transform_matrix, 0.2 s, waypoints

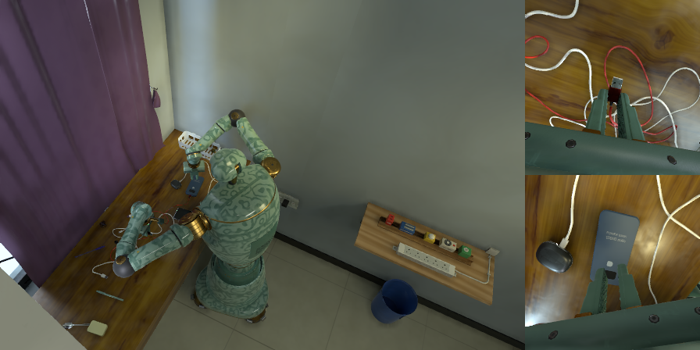R 445 -57 352, 1 -1 -100, -58 -81 0, 16. L 343 337 340, 0 0 -100, -44 90 0, 14. Base. Camera -570 743 2120, 35 -50 -80, -71 -69 12
right matrix: 0.813 -0.583 0.005 0.445 -0.583 -0.813 -0.010 -0.057 0.010 0.005 -1.000 0.352; gripper: 0.016
left matrix: -0.900 -0.437 -0.001 0.343 -0.437 0.900 -0.002 0.337 0.002 -0.002 -1.000 0.340; gripper: 0.014
base: 0.000 0.000 0.000

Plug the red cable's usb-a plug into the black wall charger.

right matrix: 0.813 -0.583 0.005 0.445 -0.583 -0.813 -0.009 -0.057 0.010 0.005 -1.000 0.352
left matrix: -0.756 -0.655 -0.011 0.365 -0.655 0.756 -0.010 0.328 0.015 0.000 -1.000 0.384; gripper: 0.005
